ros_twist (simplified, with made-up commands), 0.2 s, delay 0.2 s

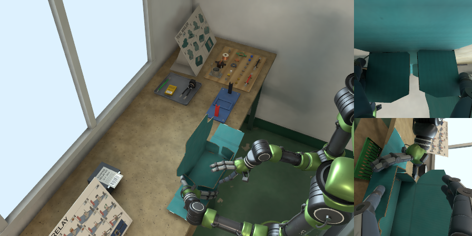R 485 52 927, 73 58 -35, 28 21 94, 119, tips 0 -69 145, 12 67 147, -12 67 147. L 559 83 838, 2 -85 -52, 99 -5 12, 126, tips 0 98 131, 12 -94 134, -12 -95 134. Base. Camera 249 864 2243, 32 -58 -75, -88 -48 0

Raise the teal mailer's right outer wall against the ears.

right_twist: {linear: {x: 0.000, y: 0.000, z: 0.000}, angular: {x: 0.00, y: 0.00, z: 0.00}}
right_gripper: {position: 0.117}
right_thumb: {thumb_x: 0.000, thumb_y: 0.000, thumb_z: 0.000}
right_index: {index_x: 0.000, index_y: 0.000, index_z: 0.000}
right_middle: {middle_x: 0.000, middle_y: 0.000, middle_z: 0.000}
left_twist: {linear: {x: 0.000, y: 0.000, z: 0.000}, angular: {x: 0.00, y: 0.00, z: 0.00}}
left_gripper: {position: 0.126}
left_thumb: {thumb_x: 0.000, thumb_y: -0.007, thumb_z: 0.001}
left_index: {index_x: 0.000, index_y: 0.000, index_z: 0.000}
left_middle: {middle_x: 0.000, middle_y: 0.000, middle_z: 0.000}
cmd_vel: {linear: {x: 0.000, y: 0.000}, angular: {z: 0.00}}
